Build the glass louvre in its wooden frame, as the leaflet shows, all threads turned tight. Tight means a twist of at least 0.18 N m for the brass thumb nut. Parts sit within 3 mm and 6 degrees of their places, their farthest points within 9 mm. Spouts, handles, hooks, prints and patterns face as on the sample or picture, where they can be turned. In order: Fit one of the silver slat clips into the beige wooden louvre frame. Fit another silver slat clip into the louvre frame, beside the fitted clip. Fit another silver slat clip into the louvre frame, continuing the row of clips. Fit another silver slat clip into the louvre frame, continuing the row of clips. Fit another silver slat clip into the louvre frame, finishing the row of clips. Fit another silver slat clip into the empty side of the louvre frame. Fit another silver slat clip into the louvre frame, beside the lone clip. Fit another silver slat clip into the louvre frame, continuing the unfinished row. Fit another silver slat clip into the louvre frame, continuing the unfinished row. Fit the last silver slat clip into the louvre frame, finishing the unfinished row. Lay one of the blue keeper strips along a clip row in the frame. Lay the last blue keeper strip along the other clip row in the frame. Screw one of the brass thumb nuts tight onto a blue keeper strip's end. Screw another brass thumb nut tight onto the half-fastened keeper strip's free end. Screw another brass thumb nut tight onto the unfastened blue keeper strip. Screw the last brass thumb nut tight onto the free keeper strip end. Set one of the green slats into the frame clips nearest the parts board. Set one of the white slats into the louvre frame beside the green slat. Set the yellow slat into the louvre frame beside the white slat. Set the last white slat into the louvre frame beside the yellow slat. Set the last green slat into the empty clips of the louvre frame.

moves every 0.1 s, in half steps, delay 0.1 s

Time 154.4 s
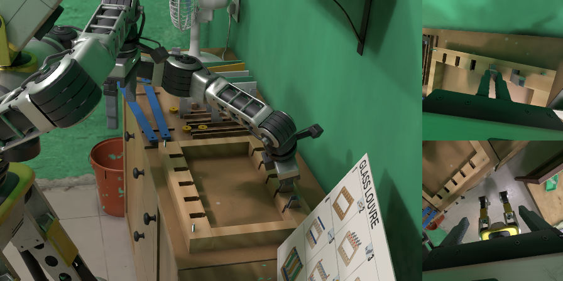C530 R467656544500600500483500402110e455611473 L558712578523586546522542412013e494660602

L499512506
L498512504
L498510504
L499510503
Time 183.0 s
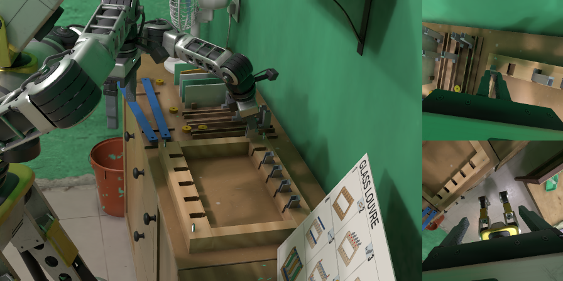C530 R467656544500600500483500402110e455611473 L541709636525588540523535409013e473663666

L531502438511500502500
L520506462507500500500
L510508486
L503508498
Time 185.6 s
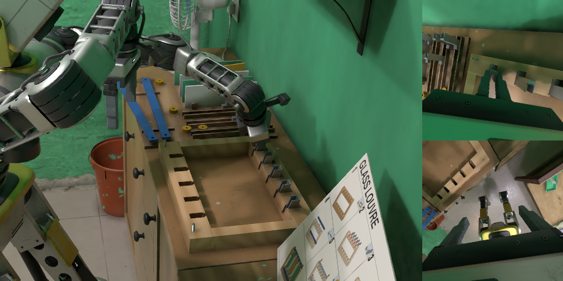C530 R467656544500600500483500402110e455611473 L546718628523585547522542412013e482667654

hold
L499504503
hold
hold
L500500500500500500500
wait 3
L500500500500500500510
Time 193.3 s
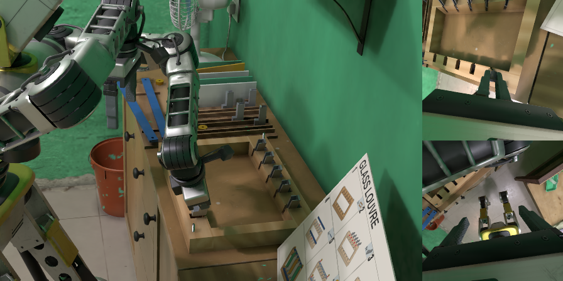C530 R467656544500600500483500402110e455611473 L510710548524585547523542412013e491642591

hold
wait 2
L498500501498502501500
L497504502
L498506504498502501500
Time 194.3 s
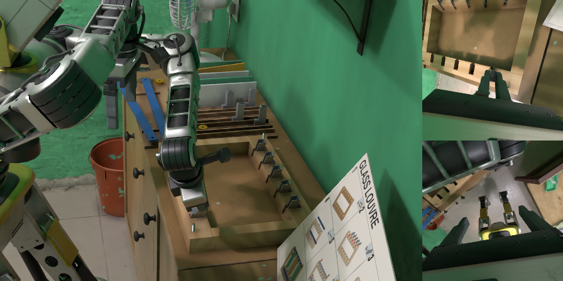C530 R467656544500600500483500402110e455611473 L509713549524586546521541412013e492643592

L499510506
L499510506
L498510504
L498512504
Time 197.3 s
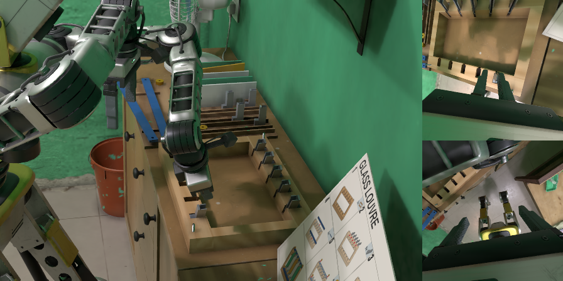C530 R466656543500600500483500402110e455611473 L512705555525587544521539410023e493638600

L523504610492504498500
L523504610492504498500
L523504610493502500500
L523504607493502500500
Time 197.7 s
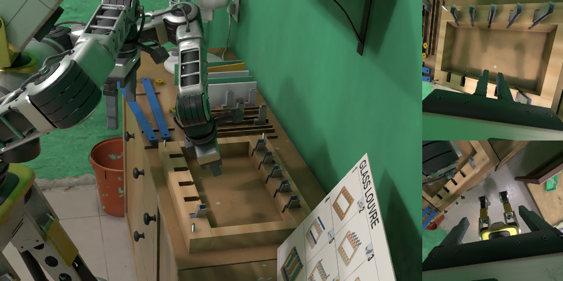C530 R467656544500600500483500402110e455611473 L517706578527589537519533408019e493636626

L523504607493502500500
L522504608492502498500e452502604
L522504608492504498500
L522504608493504497500
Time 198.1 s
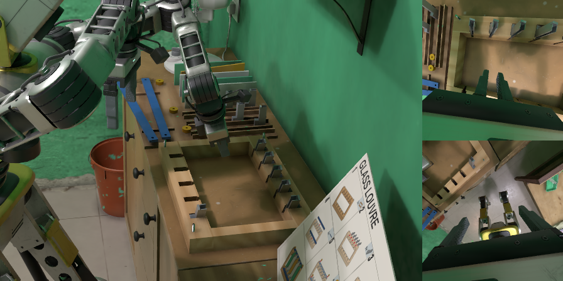C530 R467656544500600500483500402110e455611473 L522707601527591531518527405019e485637650

L523504610493502497500
L525504609492502498500
L525504609493502500500
L522504608493504500500
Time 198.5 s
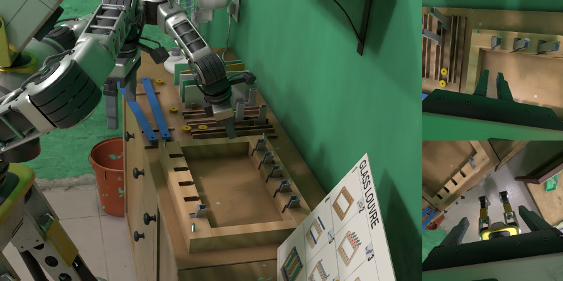C530 R467656544500600500483500402110e455611473 L527708624530592525516521404019e471641668

L522504608492504498500
L523502607493502497500e442518539
L523502607493502497500e451512528
L523504607492504498500
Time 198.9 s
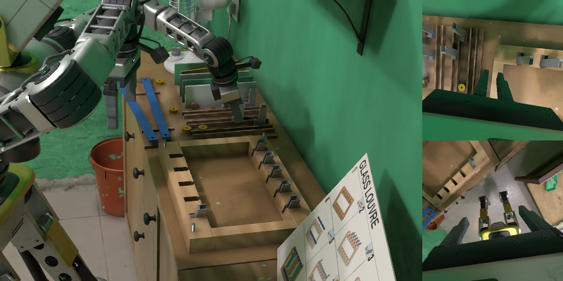C530 R467656544500600500483500401110e455611473 L532708647531593519514515402019e457646679

L523504610492504498500
L523502610492502498500
L523502607493502497500
L523504607493504497500
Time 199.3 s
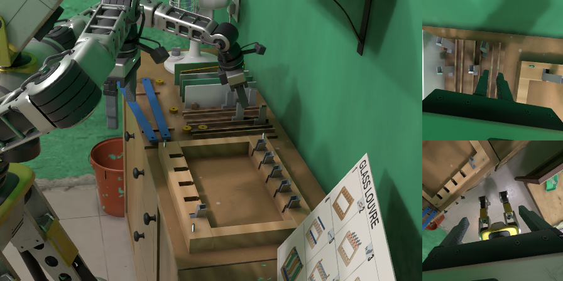C530 R467656544500600500483500402110e455611473 L537709671532594512512509401019e450649683

L522504608493504497500
L522502605493504500500
L521502596494502499500
L517502573496502498500
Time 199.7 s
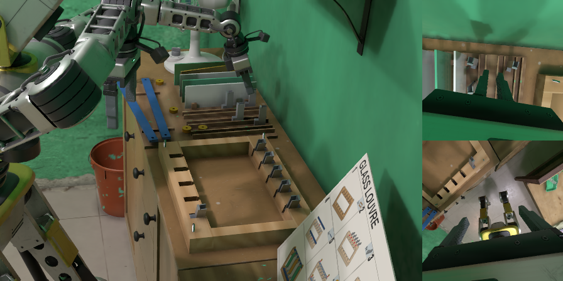C530 R467656544500600500483500402110e455611473 L541710693533594506510503400019e452649682

L511502548
L505500526499502498500
L503500512
L502500506500500500500
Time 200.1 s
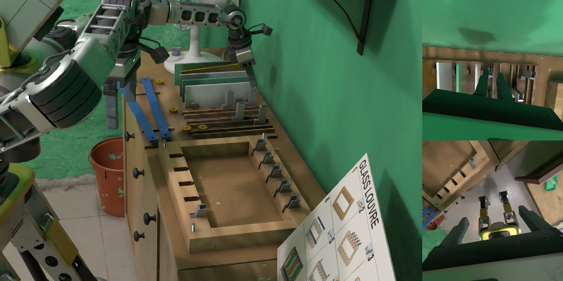C530 R467656544500600500483500402110e455611473 L544710705534594503508500400019e458650679

hold
hold
hold
hold
L498516501e503498498
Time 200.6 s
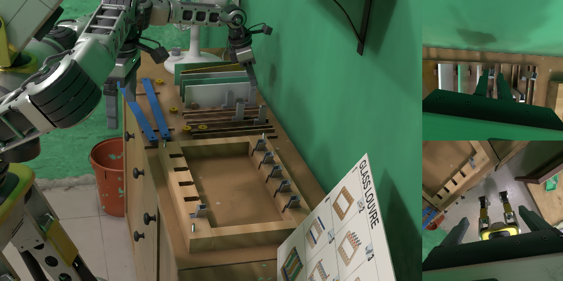C530 R467656544500600500483500402110e455611473 L544710705534594503508500400019e458650679

L497532499
L499540498
L499540498
L500528500
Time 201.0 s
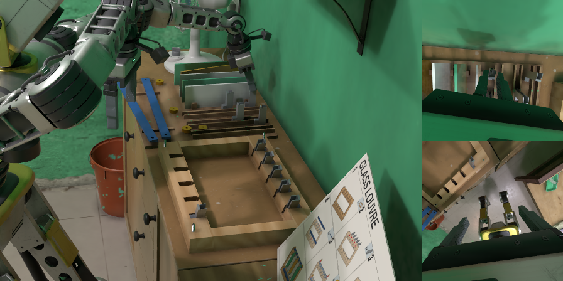C530 R467656544500600500483500402110e455611473 L544716705534594503508500400019e459651678

L500514500
hold
L500502500
L500502500500500500481
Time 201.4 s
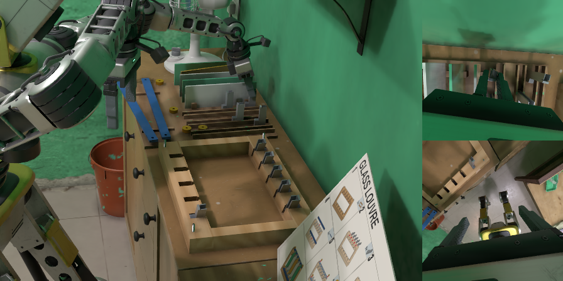C530 R467656544500600500483500402110e455611473 L544720705534594503508500400019e459652678

hold
hold
hold
L502496499
L500482500
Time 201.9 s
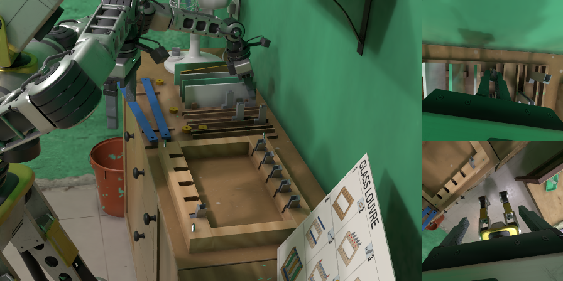C530 R467656544500600500483500402110e455611473 L544720705534594503508500400013e459652678

L500462500
L497432492
L494410480503500501500
L487418451506498501500
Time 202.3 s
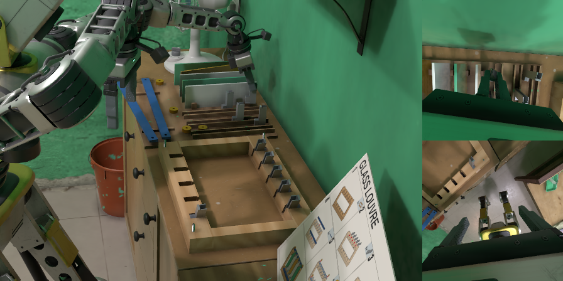C530 R467656544500600500483500402110e455611473 L544712705534594503508500400013e458650679

L479444422507498503500
L473476402507496503500
L472498394508496502500
L471508392508496502500
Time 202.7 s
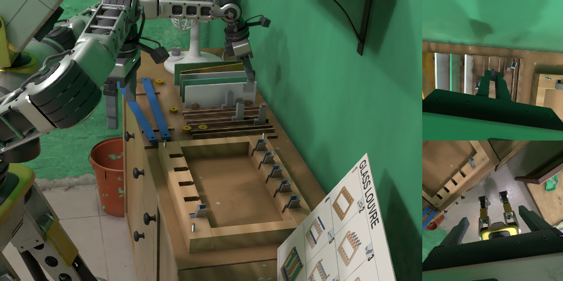C530 R467656544500600500483500402110e455611473 L540699690533594508510505401013e449648683

L471510392508498502500
L470510390508498502500e508490494
L472510389508496502500
L473508391508496502500
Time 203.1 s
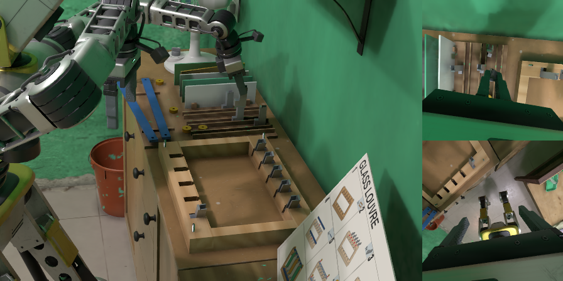C530 R467656544500600500483500402110e455611473 L533701667532593516512512402013e448648683

L471510392508496504500
L471508392508496504500
L471508392508496502500e561474462
L471508392508496502500e565470454
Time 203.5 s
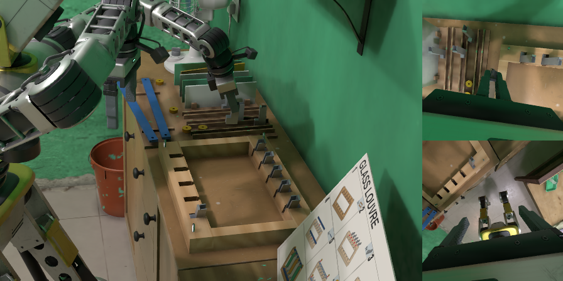C530 R467656544500600500483500402110e455611473 L527703644530593523515519403013e457644679

L471508392508496502500e574472438
L469510393509496503500e576472427
L471508392508498502500
L471508392508498502500
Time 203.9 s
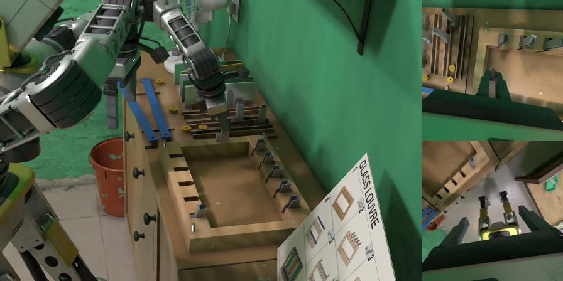C530 R467656544500600500483500402110e455611473 L521705621529591530517526405013e472638666

L471508392508496502500
L471508392508496502500
L471508392508496502500e552494383
L471508392508496502500
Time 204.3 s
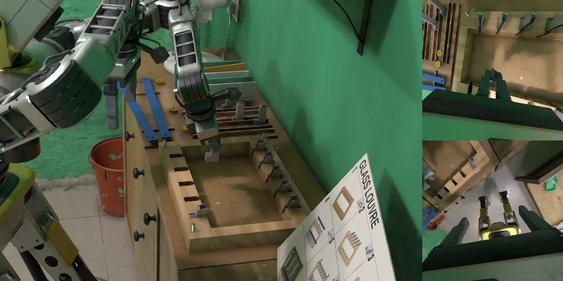C530 R467656544500600500483500402110e455611473 L515706598527589537519533407013e487636645

L471508392510496501500
L472508394508498502500
L474508400508498502500
L479508425506498501500
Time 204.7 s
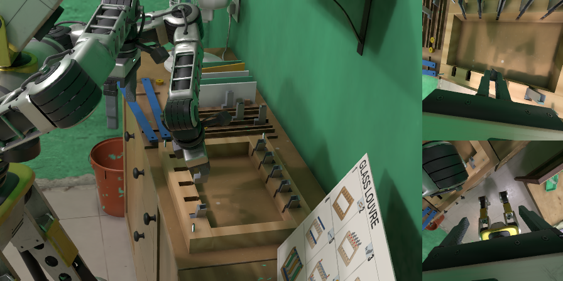C530 R467656544500600500483500402110e455611473 L509708575525587544521539410013e494637619

L485510452503498501500
L493510478
L497508495
hold
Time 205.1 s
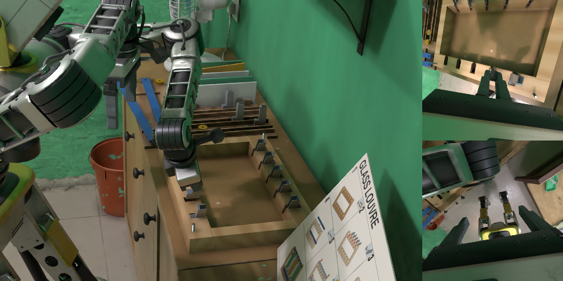C530 R467656544500600500483500402110e455611473 L505710564523585547522542412013e494640606

L501502502
hold
hold
hold
